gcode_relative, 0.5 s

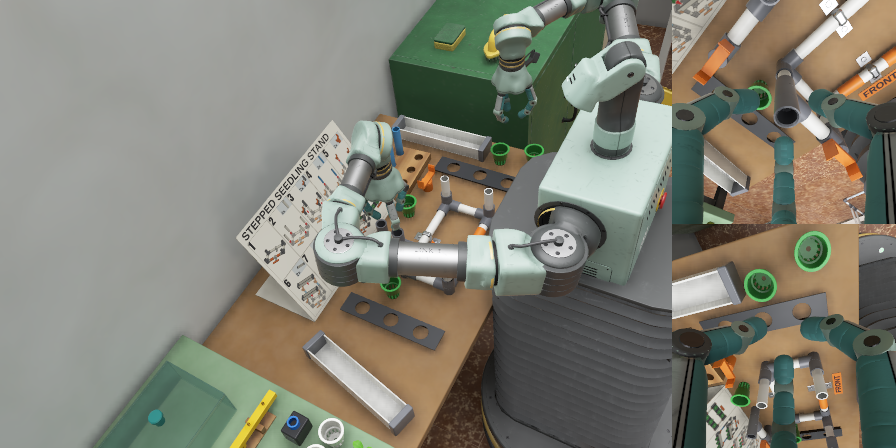R 335 -318 201, 0 0 -100, -71 70 0, 32, tips 0 -24 146, 21 12 146, -21 12 146. L 454 106 209, -2 -1 -100, -22 -97 2, 46, tips 0 31 146, 27 -15 146, -27 -15 147. Base. Camera -142 870 1329, 47 -46 -75, -83 -52 -20

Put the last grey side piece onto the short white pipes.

T1 G91 G1 X0.4 Y-0.2 Z-0.4 A0.0 B0.0 C0.0 S31.9
T2 G91 G1 X55.4 Y-38.2 Z-54.5 A0.3 B-1.1 C-15.5 S45.7
